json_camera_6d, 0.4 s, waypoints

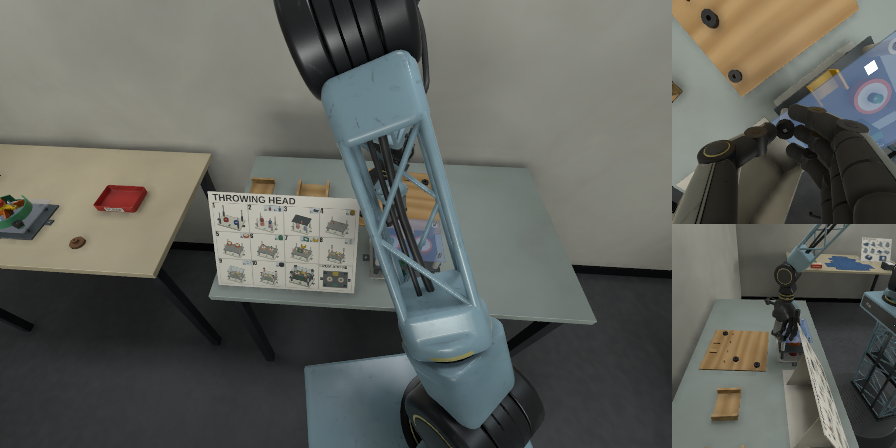R 133 -25 964, -1 62 78, 70 56 -44, 21, tips 0 -21 175, 30 13 176, 0 23 178, -30 14 176. Base. Camera 1714, 0 -62 -79
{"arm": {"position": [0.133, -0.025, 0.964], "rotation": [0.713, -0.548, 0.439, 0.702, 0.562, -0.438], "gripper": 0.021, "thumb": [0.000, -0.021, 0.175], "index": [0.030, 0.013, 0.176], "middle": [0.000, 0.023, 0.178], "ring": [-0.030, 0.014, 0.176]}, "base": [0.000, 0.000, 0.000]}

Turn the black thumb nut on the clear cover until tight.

{"arm": {"position": [0.133, -0.025, 0.965], "rotation": [0.999, 0.029, -0.017, -0.033, 0.781, -0.623], "gripper": 0.007, "thumb": [0.000, -0.019, 0.175], "index": [0.030, 0.016, 0.178], "middle": [0.000, 0.017, 0.177], "ring": [-0.030, 0.017, 0.177]}, "base": [0.000, 0.000, 0.000]}
